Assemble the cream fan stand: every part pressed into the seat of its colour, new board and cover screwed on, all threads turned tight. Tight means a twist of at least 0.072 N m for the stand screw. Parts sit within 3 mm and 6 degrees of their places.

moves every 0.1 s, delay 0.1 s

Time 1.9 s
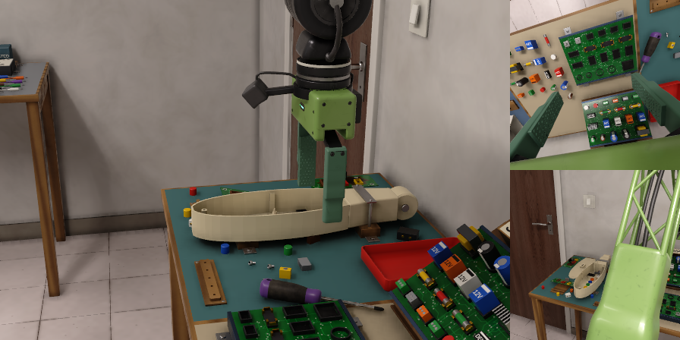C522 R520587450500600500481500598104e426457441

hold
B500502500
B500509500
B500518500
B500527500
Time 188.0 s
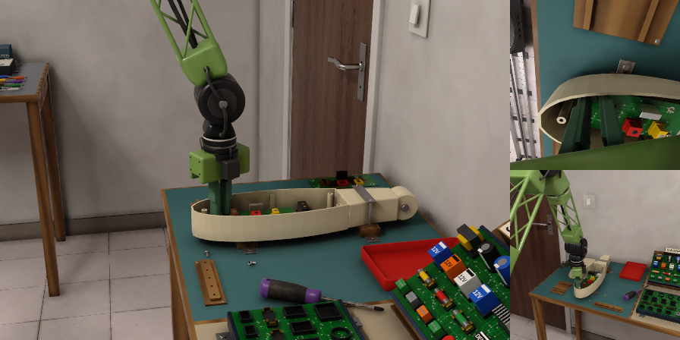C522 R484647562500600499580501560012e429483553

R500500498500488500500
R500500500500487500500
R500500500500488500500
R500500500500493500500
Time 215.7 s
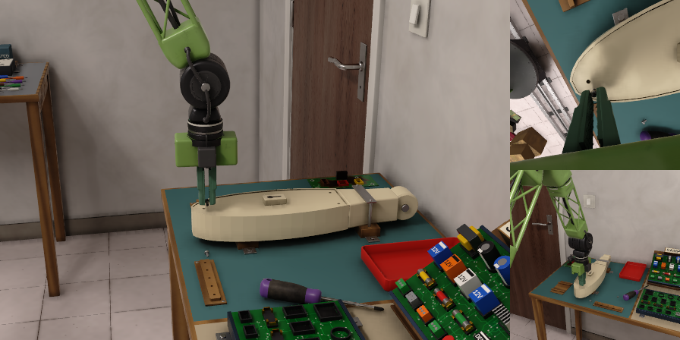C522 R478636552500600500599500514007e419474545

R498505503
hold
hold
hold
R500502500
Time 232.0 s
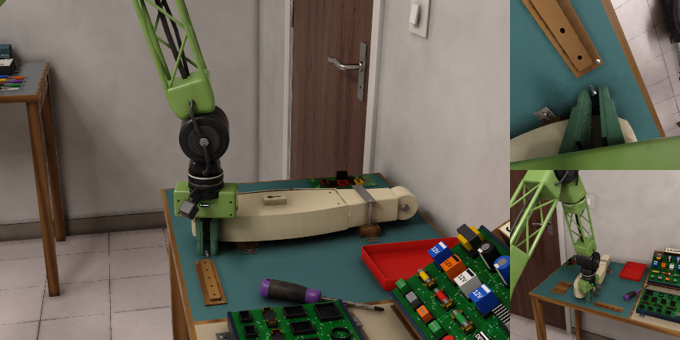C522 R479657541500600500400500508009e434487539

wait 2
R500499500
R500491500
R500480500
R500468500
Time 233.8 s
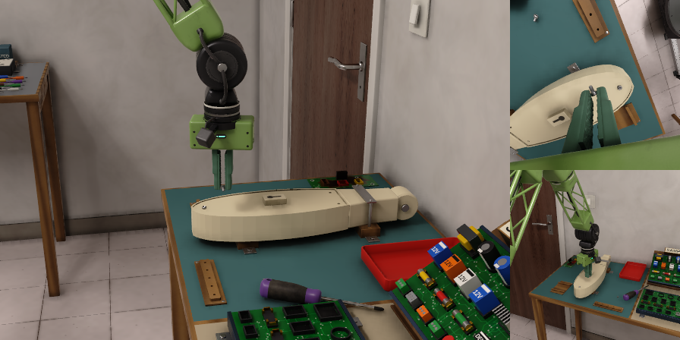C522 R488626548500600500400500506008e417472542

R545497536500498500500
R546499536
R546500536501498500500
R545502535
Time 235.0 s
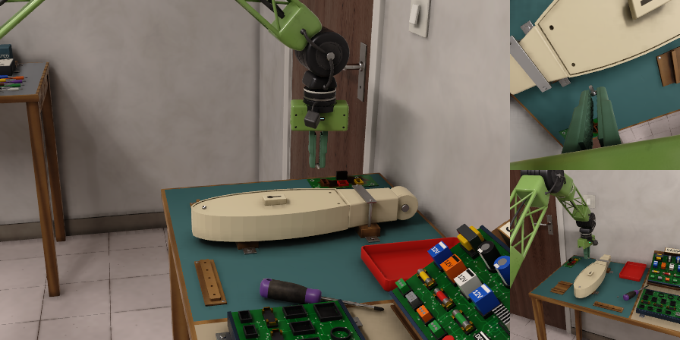C522 R533631583500600500400500501008e442499563

R500531500
R500526499
R500519500
R500508500
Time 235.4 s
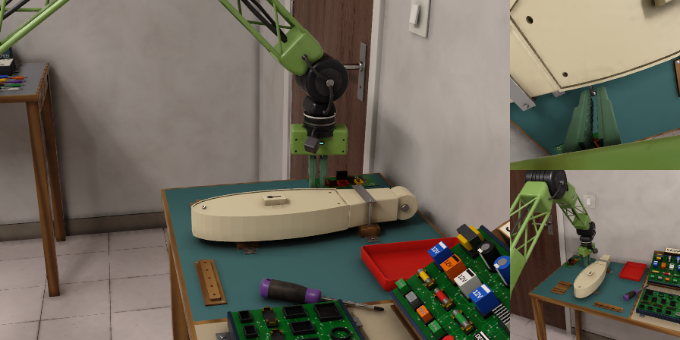C522 R534643583500600500400500501008e447505564

R500503500
hold
hold
R500497499
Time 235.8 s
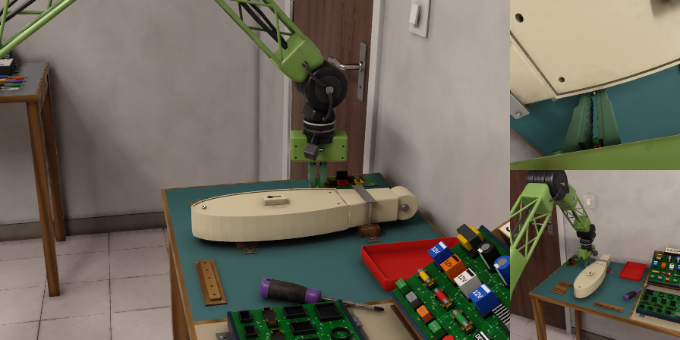C522 R533646583500600500400500501008e448507564

R500493498
R500492497
R500493497
R500493498
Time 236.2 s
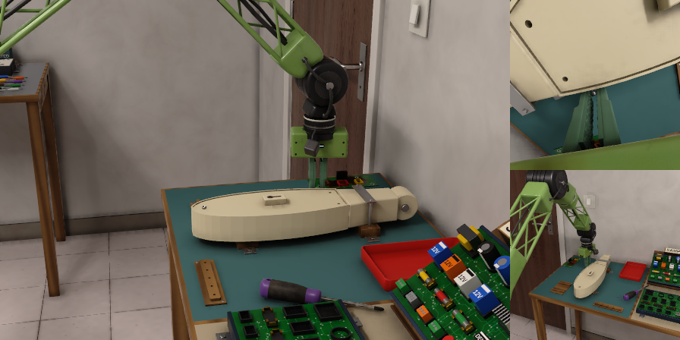C522 R533643582500600500400500501008e447505563

R500492498
R500493498
R500494498
R500496498
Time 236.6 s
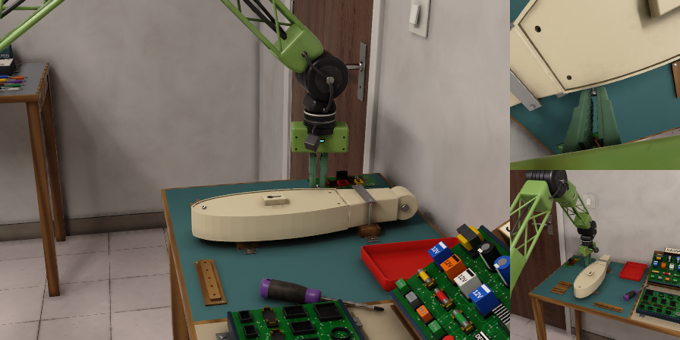C522 R533640581500600500400500501008e446504563

R500497497
R500499496
R500499496
R500500497
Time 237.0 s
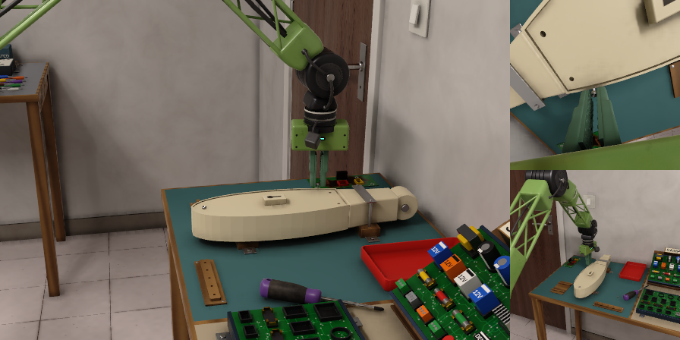C522 R534639580500600500400500501008e446503562

R500499498
R500494499
R501489499
R509492493500502500500
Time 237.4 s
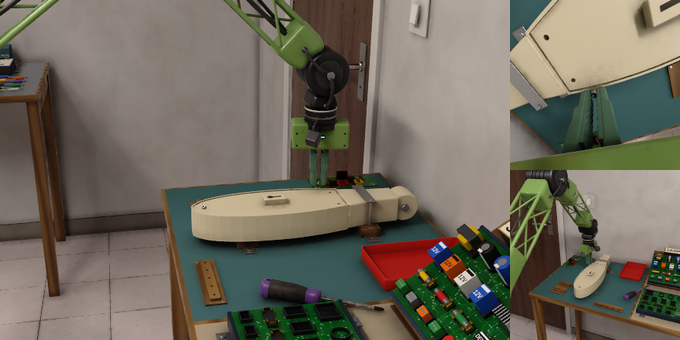C522 R534637579500600500400500501008e445502561

R516498488500505500497
R515505488500505500500
R509506492
R504505497500501500500
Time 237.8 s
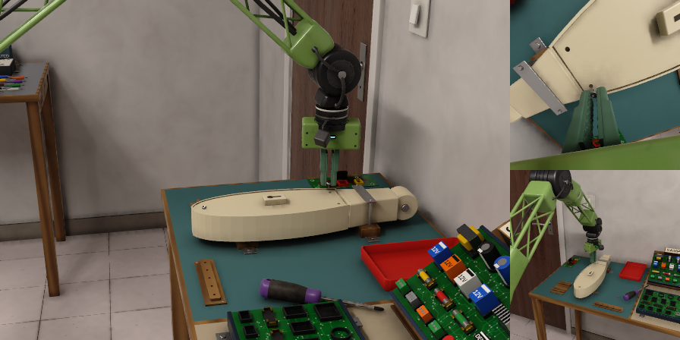C522 R539637575500600500400500506008e447504559

hold
hold
hold
hold
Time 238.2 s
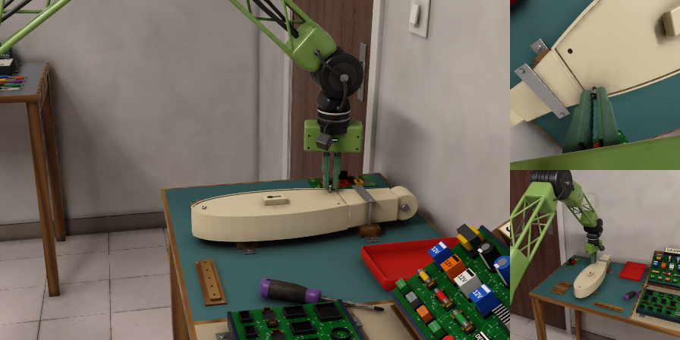C522 R539638575500600500400500507007e448505558

hold
R500502499
R500504498
R500505499
R500505500
hold
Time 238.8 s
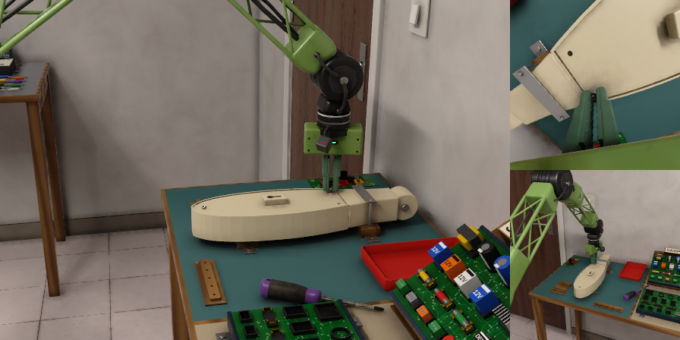C522 R539639574500600500400500507007e449506558

hold
R500502500500500500504
R500501500
hold
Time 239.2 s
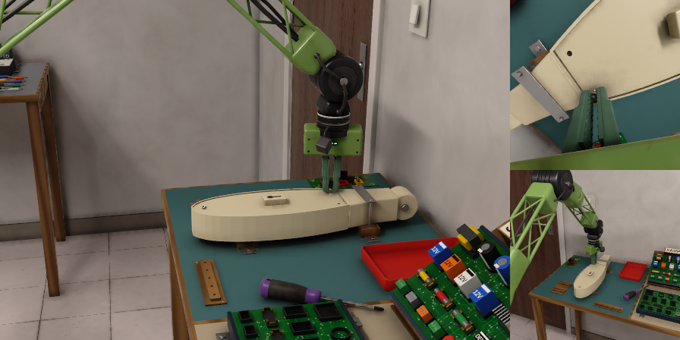C522 R539639574500600500400500507012e449506558

hold
R500499499
R500500496
R502500492
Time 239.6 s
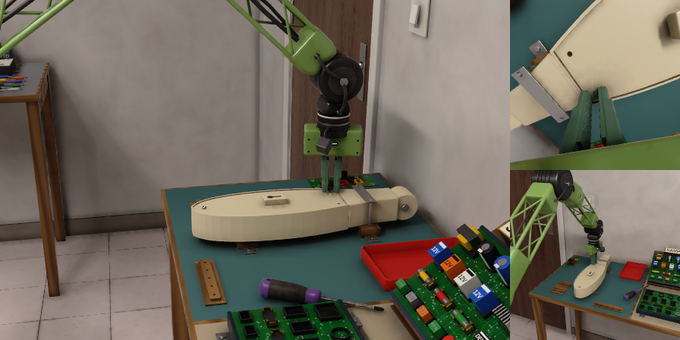C522 R539639574500600500400500507012e449506558

R505500491
R505500503
R501500516
R495501515
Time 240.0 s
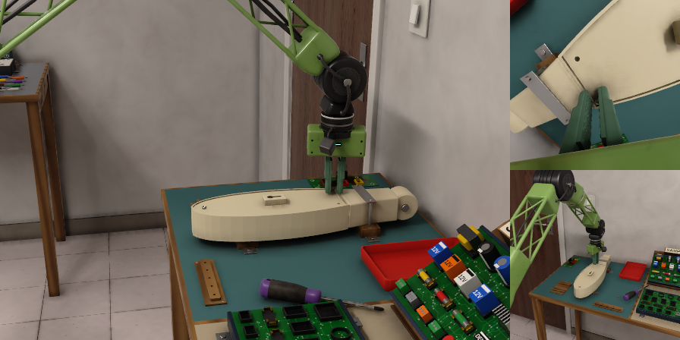C522 R541639573500600500400500507012e450506557

R489501504
R491499490
R497500482
R505500485
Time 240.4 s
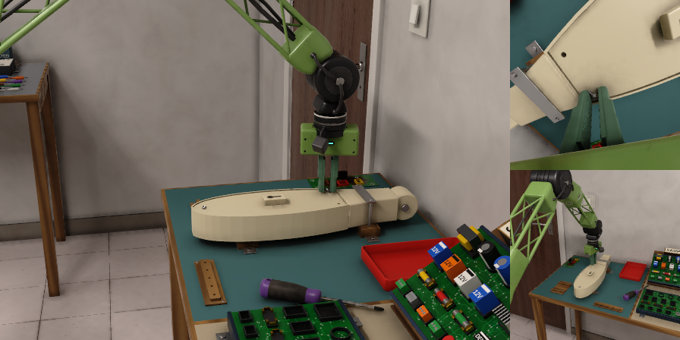C522 R538639573500600500400500507012e448505558

R511499496
R509500510
R503501519
R495500515
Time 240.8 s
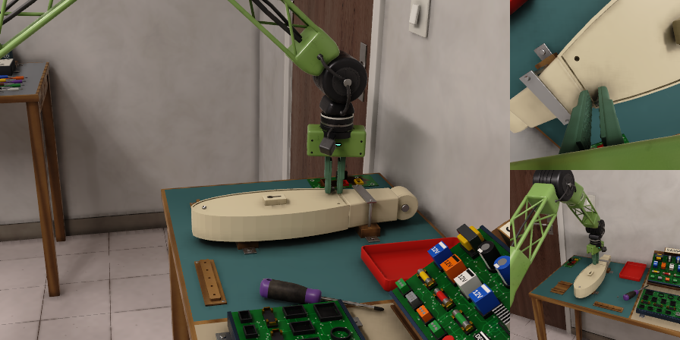C522 R541639574500600500400500507012e450506557

R490501504
R491500490
R497500482
R505500485
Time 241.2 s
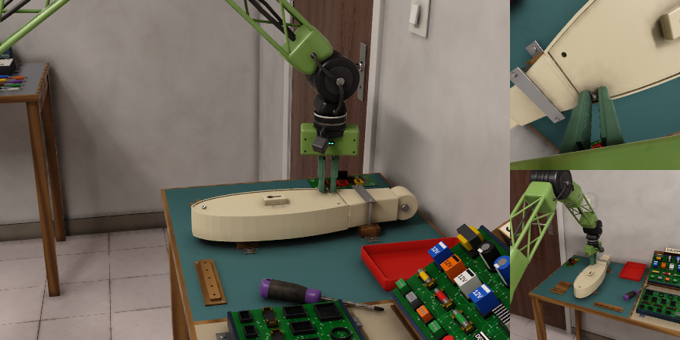C522 R538639573500600500400500507012e448505558

R511500496
R509500510
R503500519
R495502515
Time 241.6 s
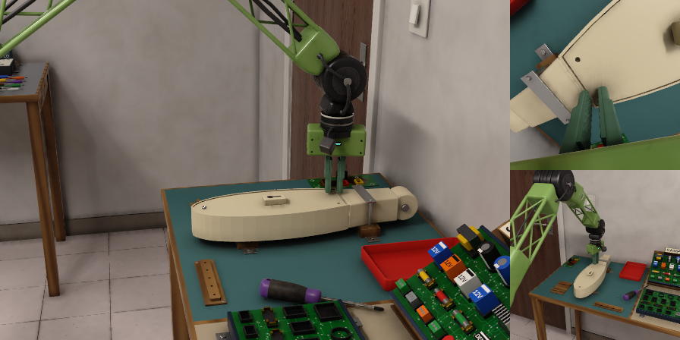C522 R541638574500600500400500507011e449506558

R489504507
R490500492
R496500482
R506501485
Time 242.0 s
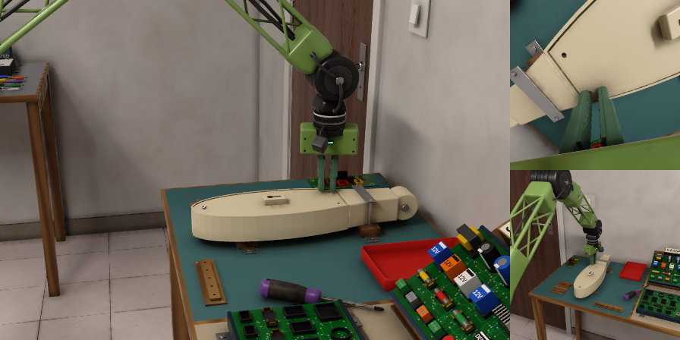C522 R537639573500600500400500507012e448505558

R511499496
R509500510
R503500519
R495500515
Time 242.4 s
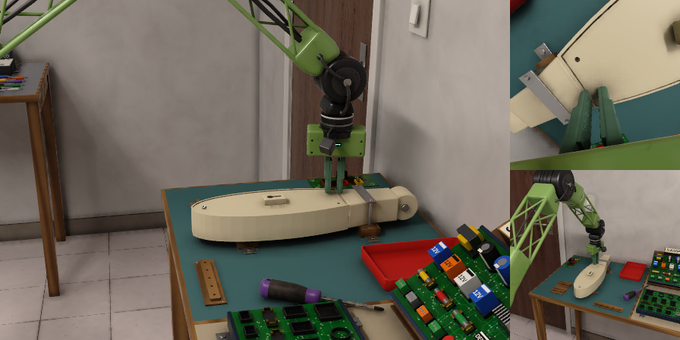C522 R541639574500600500400500507012e450506557

R489501503
R491500490
R497500482
R505500485
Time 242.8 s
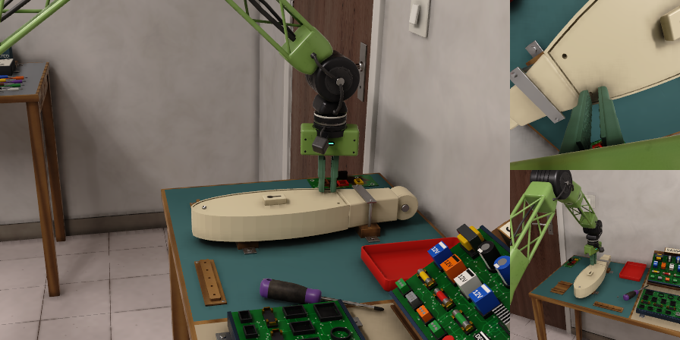C522 R538639573500600500400500507012e448505558

R511499496
R509500510
R503500518
R495500515
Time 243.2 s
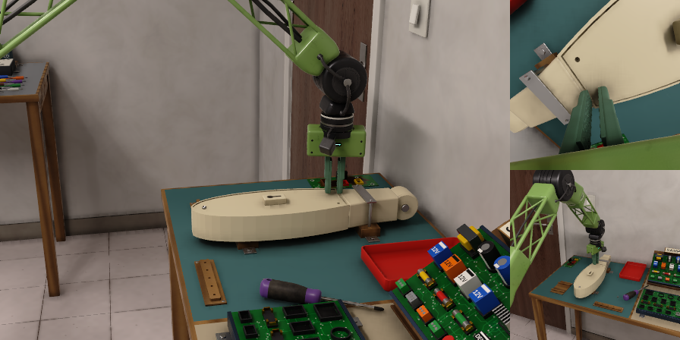C522 R541639575500600500400500507012e449507558

R489501504
R491500490
R497500481
R505500486
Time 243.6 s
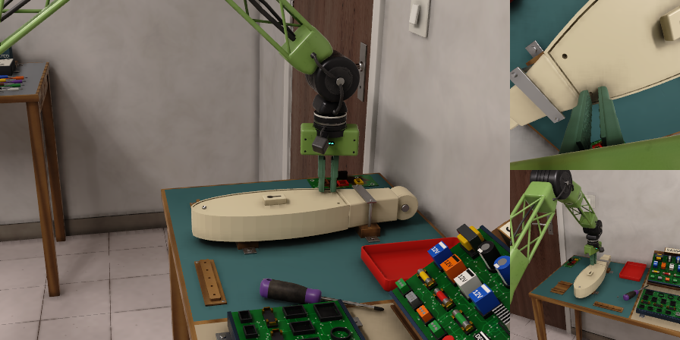C522 R538639573500600500400500507012e448505558

R511499497
R509501510
R503500518
R495500514
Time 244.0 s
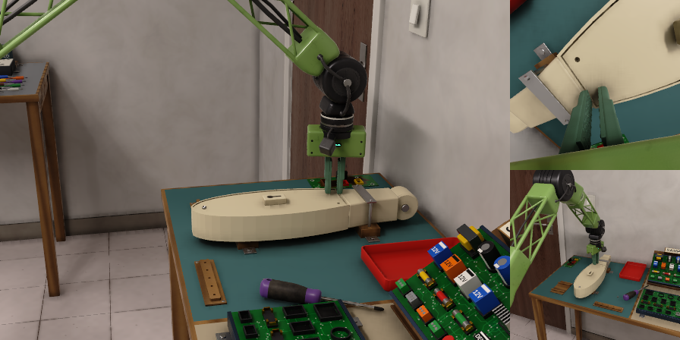C522 R541639574500600500400500507012e450507557

R489500504
R491500490
R497500482
R505500485
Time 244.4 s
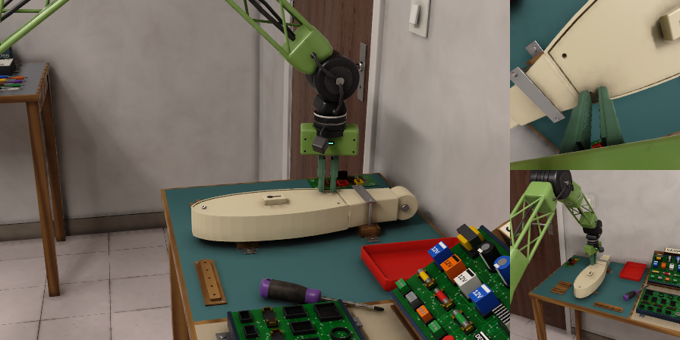C522 R538639573500600500400500507012e448505558

R511499496
R509500510
R503501518
R494500515
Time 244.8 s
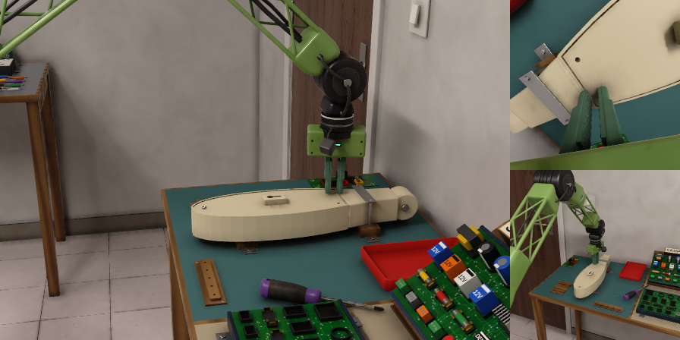C522 R541639574500600500400500507012e450506557

R489501504
R491499490
R498500482
R505500486
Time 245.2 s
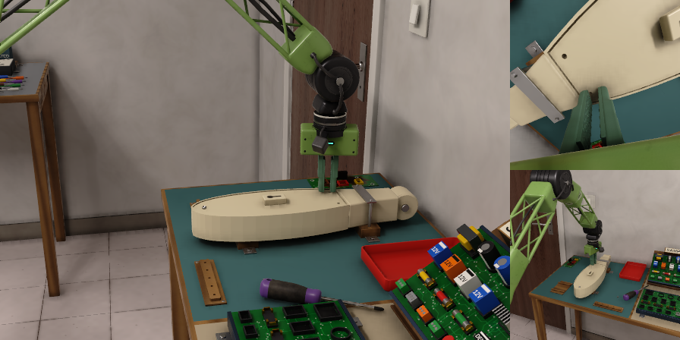C522 R538639572500600500400500507012e448505557

R511500496
R509500509
R503500518
R494500515
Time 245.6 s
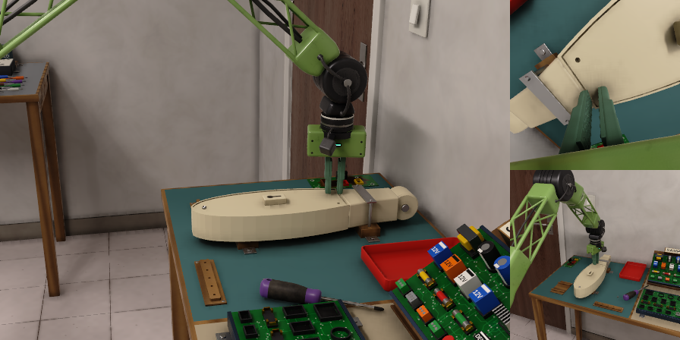C522 R541639573500600500400500507012e450507557

R489501504
R491500490
R497499483
R503500491
